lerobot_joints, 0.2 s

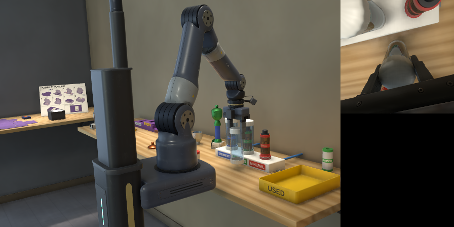R joints -14 28 104 0 48 10, 422 93 148, 0 0 -100, 8 -100 0, 56. Torso joints 526. Base. Camera -588 -1045 503, 51 84 -16, 85 -52 -5
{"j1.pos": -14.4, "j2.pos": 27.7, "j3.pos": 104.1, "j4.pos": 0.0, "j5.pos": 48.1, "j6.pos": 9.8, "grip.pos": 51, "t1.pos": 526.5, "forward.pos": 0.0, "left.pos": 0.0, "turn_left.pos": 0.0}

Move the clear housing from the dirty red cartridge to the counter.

{"j1.pos": -14.2, "j2.pos": 30.2, "j3.pos": 105.1, "j4.pos": 0.6, "j5.pos": 44.6, "j6.pos": 13.2, "grip.pos": 42, "t1.pos": 526.5, "forward.pos": 0.1, "left.pos": 0.0, "turn_left.pos": 0.0}
